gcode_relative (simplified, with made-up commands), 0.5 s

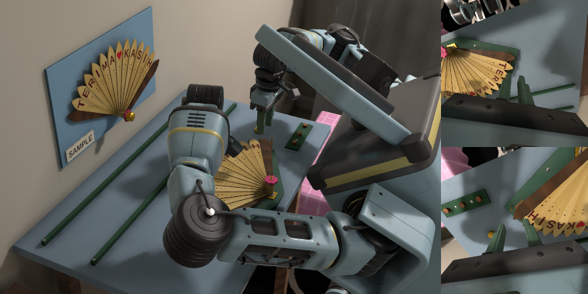R 450 -182 894, 0 0 -100, 9 100 0, 38. L 460 178 943, 0 -1 -100, 50 87 -1, 14. Base. Camera 45 1042 1700, 33 -75 -57, -91 -42 3

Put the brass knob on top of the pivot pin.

T1 G91 G1 X42.1 Y-84.1 Z-36.6 A0.0 B0.3 C8.1 S37.7
